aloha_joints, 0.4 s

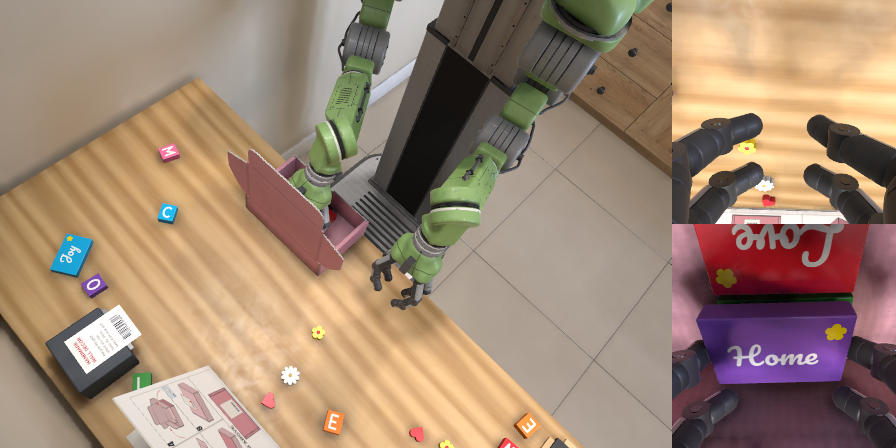R joints -31 -23 70 61 23 -107 -27, 502 1 48, 37 0 -93, -2 100 0, 82, tips 19 -52 146, 18 46 146, -18 41 146, -18 -40 146. L joints 11 -35 84 73 51 -131 -51, 487 262 138, 31 1 -95, -2 100 0, 28, tips 18 22 147, 18 -22 146, -18 -22 146, -18 22 146. Torso joints 703. Base. Camera 918 354 1140, -40 -24 -89, -70 70 13
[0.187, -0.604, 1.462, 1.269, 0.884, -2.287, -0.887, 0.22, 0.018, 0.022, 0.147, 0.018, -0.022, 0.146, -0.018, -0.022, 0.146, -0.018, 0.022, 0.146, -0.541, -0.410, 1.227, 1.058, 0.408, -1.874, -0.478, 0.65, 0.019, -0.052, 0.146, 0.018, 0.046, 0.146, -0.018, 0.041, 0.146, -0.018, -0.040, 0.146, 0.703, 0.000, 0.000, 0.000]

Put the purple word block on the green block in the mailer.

[0.187, -0.604, 1.462, 1.268, 0.885, -2.288, -0.886, 0.22, 0.018, 0.022, 0.146, 0.018, -0.022, 0.146, -0.018, -0.022, 0.147, -0.018, 0.022, 0.146, -0.535, -0.400, 1.203, 1.053, 0.393, -1.837, -0.496, 0.68, 0.019, -0.054, 0.146, 0.018, 0.048, 0.146, -0.018, 0.044, 0.146, -0.018, -0.043, 0.146, 0.703, 0.000, 0.000, 0.000]
